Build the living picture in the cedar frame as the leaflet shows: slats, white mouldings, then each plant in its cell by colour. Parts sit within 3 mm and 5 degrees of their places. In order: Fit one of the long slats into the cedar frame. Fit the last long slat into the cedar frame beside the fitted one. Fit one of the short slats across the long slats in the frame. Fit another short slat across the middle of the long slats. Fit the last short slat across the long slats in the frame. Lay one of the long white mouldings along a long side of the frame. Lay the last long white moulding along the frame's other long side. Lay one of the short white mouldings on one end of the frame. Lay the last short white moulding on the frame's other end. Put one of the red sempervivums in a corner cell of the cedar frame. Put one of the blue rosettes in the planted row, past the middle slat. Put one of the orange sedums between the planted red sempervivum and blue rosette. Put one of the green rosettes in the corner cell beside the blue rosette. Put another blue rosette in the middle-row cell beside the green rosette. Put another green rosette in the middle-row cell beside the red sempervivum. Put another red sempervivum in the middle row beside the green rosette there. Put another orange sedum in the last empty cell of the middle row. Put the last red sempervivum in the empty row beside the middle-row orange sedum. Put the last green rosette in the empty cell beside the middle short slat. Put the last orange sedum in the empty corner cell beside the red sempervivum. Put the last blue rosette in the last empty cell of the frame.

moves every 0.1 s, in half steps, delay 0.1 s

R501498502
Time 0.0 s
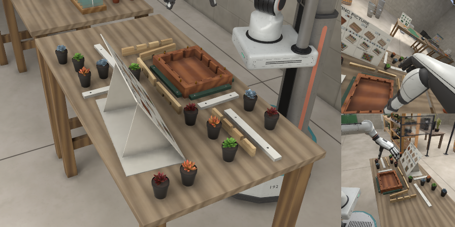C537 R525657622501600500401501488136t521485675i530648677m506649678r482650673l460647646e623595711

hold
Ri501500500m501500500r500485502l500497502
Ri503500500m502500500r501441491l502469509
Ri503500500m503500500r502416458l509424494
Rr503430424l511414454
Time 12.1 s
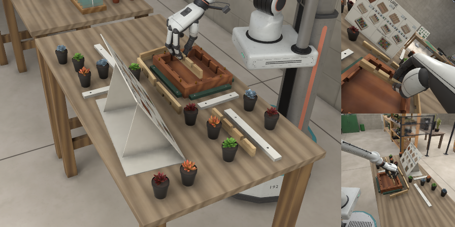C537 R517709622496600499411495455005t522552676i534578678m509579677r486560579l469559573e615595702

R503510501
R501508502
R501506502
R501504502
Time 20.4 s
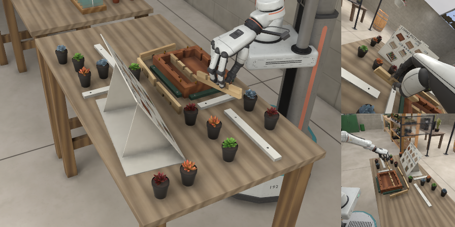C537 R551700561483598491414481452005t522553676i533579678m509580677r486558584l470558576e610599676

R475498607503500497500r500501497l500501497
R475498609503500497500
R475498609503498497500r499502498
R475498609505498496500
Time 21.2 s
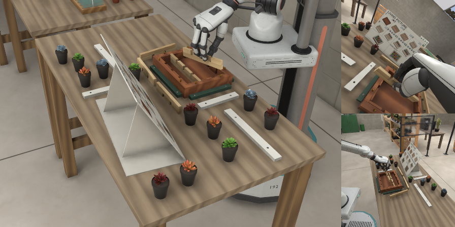C537 R539700607488599493415486450005t522553676i533579678m509580677r486560580l469559572e620595710

R489536546
R494532524
R497518510502500499500
R499506504
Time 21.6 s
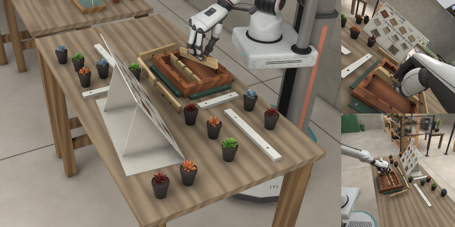C537 R537707616489599494415487449005t522553676i533579678m509580677r486560580l469559572e624595713

hold
Rt503536484r500501499
hold
R501500502503500501500
R501496502508504504500
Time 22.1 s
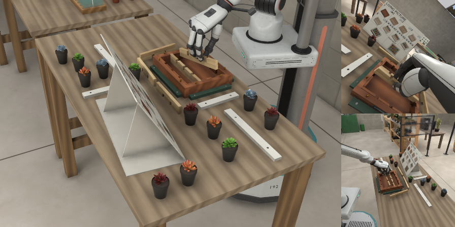C537 R537707616489599495415488449005t522553676i533579678m509580677r486561579l469559572e623595712

R502492499513508506500
R503494497516510509500
R503500497516508509500
R502508499513506506500
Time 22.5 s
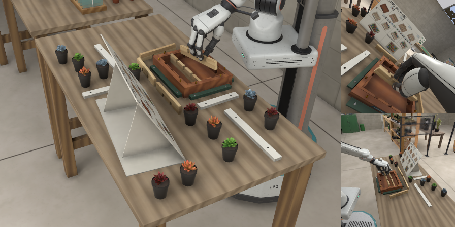C537 R537706616484599505413488453005t522553676i533579678m509581677r486561579l469559572e621595711

R500514500508504504500
R501516502510504503500
R503518503512506504500
R501516504
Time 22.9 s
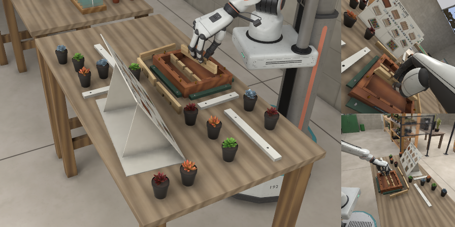C537 R538709615481597512411488455005t522553676i533579678m509581677r486561579l469559572e618595706

R498514507m498481490
R497510510
R497510510
R497508514
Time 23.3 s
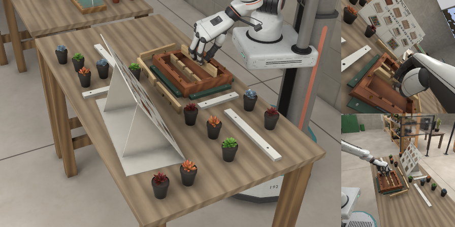C537 R538711614479597514411488456005t522553676i533579678m508581677r486561579l469559572e616595703

R495506517
R495508515
R496510512
R496510512t502536484
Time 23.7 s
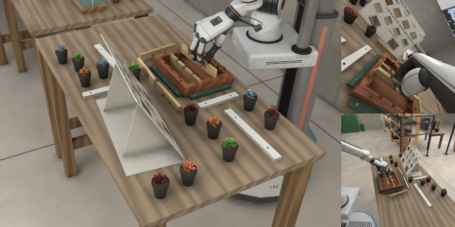C537 R538711614479597514411488455005t522553676i533579678m508581677r486561579l469559572e616595703

hold
hold
R497508520502510499500
R495504527502514499500
R493504528502512499500t503538483i496482492m500482491
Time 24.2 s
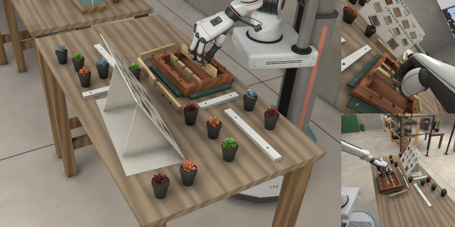C537 R538711615480597514411488457006t523553676i533579678m508581677r486561579l469559572e616595702

hold
R494514519
R495518517
hold
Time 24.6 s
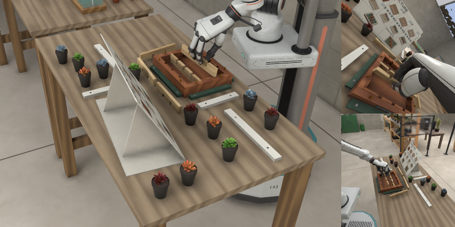C537 R538711616480597515409487460006t526552676i533579678m510581677r486561579l469559572e616595703

hold
hold
hold
hold
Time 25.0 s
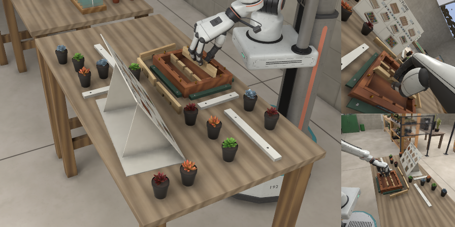C537 R538712616480597515409488461006t526553676i533579678m510581677r486561579l469559572e616595702

R493496515502498499500
R490486514502492499500
R492484513
R496490512
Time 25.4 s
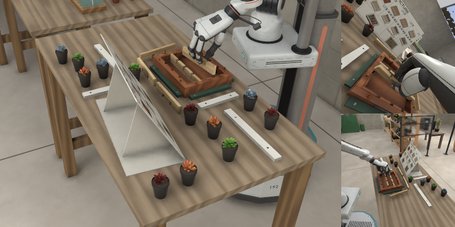C537 R537709616480597514411488457005t527553676i533580678m509580677r486561579l469559572e617595704

hold
R497502510502500499500
hold
R497502510
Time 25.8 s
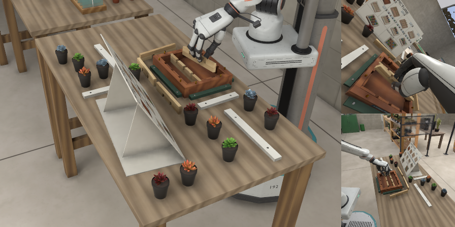C537 R537708616480597514411488457005t526553676i533580678m509580677r486561579l469559572e617595705

R497500510504502499500
R494494508510502499500
R494490506518500496500
R496496506521500494500
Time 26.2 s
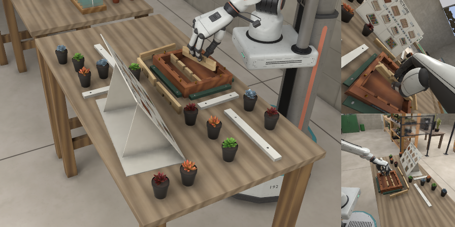C537 R537707617481596519410491456005t526553676i533580678m509580677r486561579l469559572e617595705

R496504506519500495500
R496512506514500497500
R497516510510500499500
R498520511512500498500
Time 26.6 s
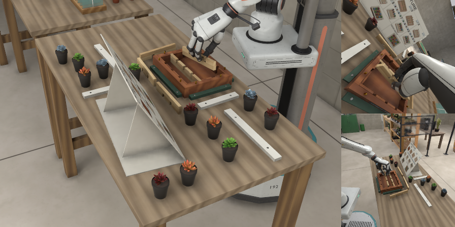C537 R537707616484594529411498455005t526553676i533580678m509580677r486561579l469559572e614595699

R496522512513500495500
R494520513509502497500
R493518517
R496516518
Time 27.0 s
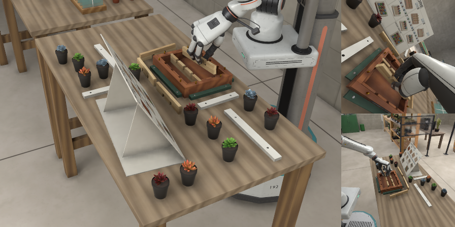C537 R537710616485593534411502455005t527553676i533580678m509580677r486561579l469559572e612595695

R495514517
R497512514
R498512511
R497512514
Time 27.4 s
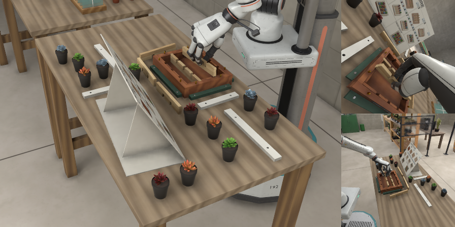C537 R537711616485593535411502455005t527553676i533580678m509580677r486561579l469559572e612595694

R495512517
hold
R496510518
hold
hold
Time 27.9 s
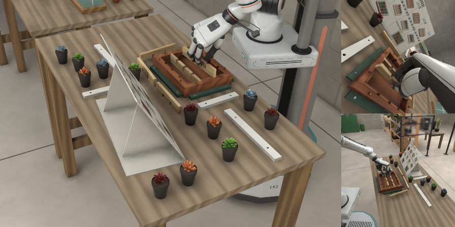C537 R537712616484593535411502455005t527553676i533580678m509579676r486561579l469559572e612595693

R494506524
R492504531502504499500
R492504531
R495506521
R497510516
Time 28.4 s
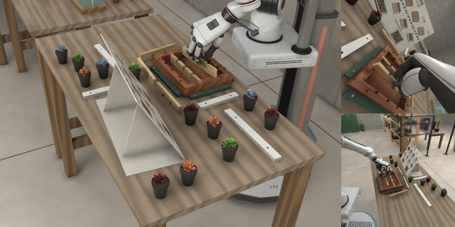C537 R537711618485593535411502455004t528553676i533580678m509577675r486561579l469559572e612595695

R497514514
hold
hold
R497504510501502497500
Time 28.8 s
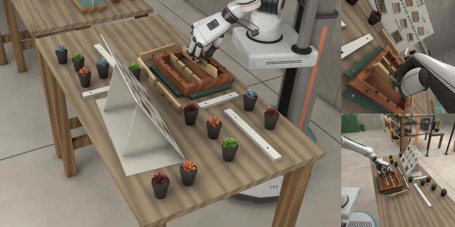C537 R537711618484592535411502455004t527553676i533580678m509577675r486561579l469559572e612595695

R498496505
R498490505501502497500
R499488504t500534484i495473489m500498501
R499492504t501531486i495470488
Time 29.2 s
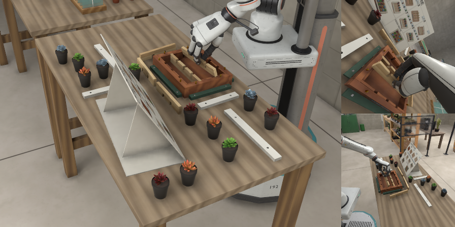C537 R537710618486592536410503456000t526559674i534584679m508567670r486561579l469559572e612595695

Rt501528488m500501502
Rt500521492i495473490m500504503r499501499l500500499
Rt503518493i492476491m500499500
Rt504521491i491475490m500498498
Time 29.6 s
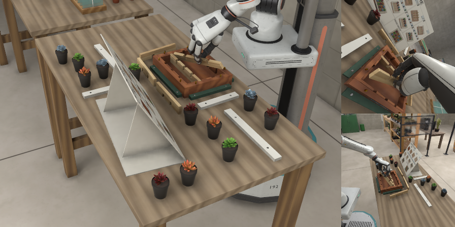C537 R537709618486592536410504456000t523561674i538583679m508568672r486561579l469559572e612595695

Rt505522490m500497498l501500500
R499494503t506526489i493472489m500496498
R499488503i494471488m500496499l501500501
R501482502t507527489i494470488
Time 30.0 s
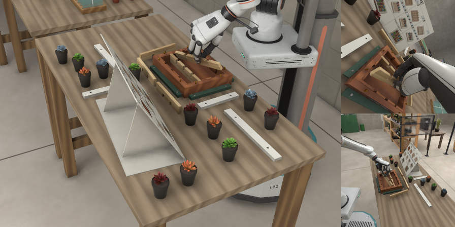C537 R536709618486592536410504456000t523560674i535583680m508566671r485561579l469559571e612595695

R501476502t507529488m499496498
R501468502t507530486i490470487m499495497
R500462500t507533485i485469486m499494497
R501464502t508533485i483469486m500493497
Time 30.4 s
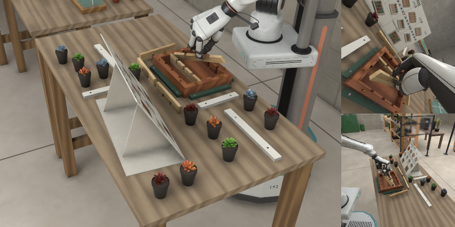C537 R536704618486592536410504456000t524560675i544579679m507566672r485561579l469559572e613595697

R499468503t510532485i484468485
R499472503t512532485
R499478503
R501486502
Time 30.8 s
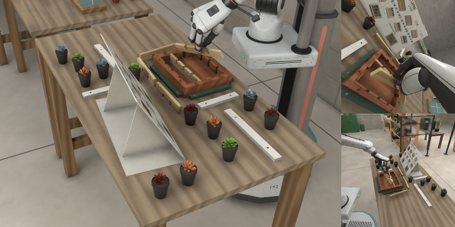C537 R536697618486592536410504456000t523560675i537582680m508565672r485561579l469559572e615595700

Rt513533484
hold
hold
R501502504499502503500t514534484
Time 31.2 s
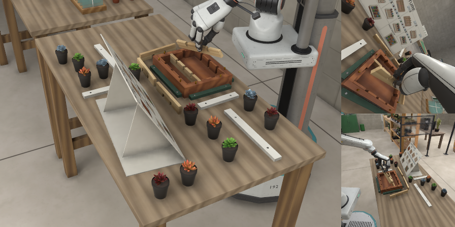C537 R536696618486592536410504456000t523560675i536582680m508564672r485561579l469559572e615595701

R501504504498504507500
R503506503500506511500
R505508502499508515500t515534484i490464483
R506512504498512518500
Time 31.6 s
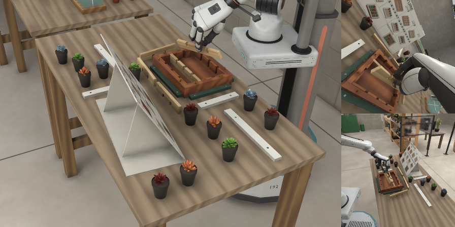C537 R536697618483592536409499459000t523560675i536582680m508564672r485561579l469559572e615595700

R506514504497512520500
R508516504497512522500t516534483i490463482
R508514504497512522500
R508516504497514522500
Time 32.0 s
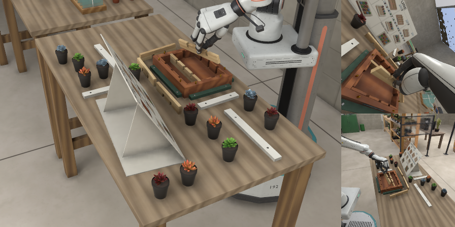C537 R537699619472590535407484467000t524559675i536582680m508564672r485561579l469559572e614595698

R505516502497514522500i492464483
R505518502499512522500
R505516502499512520500
R504514501500510517500
